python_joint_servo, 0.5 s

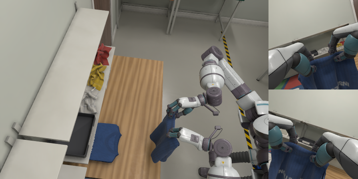R joints 145 52 -79 132 50 -73 89, 684 -52 1200, 52 32 -80, 84 0 54, 2, tips 23 48 151, 30 70 153, 6 71 153. L joints 132 50 -64 132 48 -81 82, 683 59 1197, 51 -31 -80, -84 0 -54, 2, tips 22 -49 152, 29 -71 154, 6 -70 154. Torso joints 290. Base. Camera 908 517 2194, 1 -59 -81, -99 -10 7
right.servo_j([2.537, 0.909, -1.387, 2.307, 0.864, -1.276, 1.546])
right.gripper.move(0.002)
right.move_thumb(0.023, 0.048, 0.151)
right.move_index(0.030, 0.070, 0.153)
right.move_middle(0.006, 0.071, 0.153)
left.servo_j([2.300, 0.872, -1.118, 2.312, 0.839, -1.409, 1.433])
left.gripper.move(0.002)
left.move_thumb(0.022, -0.049, 0.152)
left.move_index(0.029, -0.071, 0.154)
left.move_middle(0.006, -0.070, 0.154)
torso.move(0.290)
base.move(0.000, 0.000, 0.000)

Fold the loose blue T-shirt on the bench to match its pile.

right.servo_j([2.543, 0.906, -1.382, 2.300, 0.877, -1.281, 1.538])
right.gripper.move(0.000)
right.move_thumb(0.024, 0.066, 0.144)
right.move_index(0.030, 0.058, 0.148)
right.move_middle(0.007, 0.065, 0.151)
left.servo_j([2.304, 0.870, -1.113, 2.306, 0.848, -1.412, 1.429])
left.gripper.move(0.000)
left.move_thumb(0.024, -0.068, 0.144)
left.move_index(0.029, -0.057, 0.148)
left.move_middle(0.006, -0.064, 0.150)
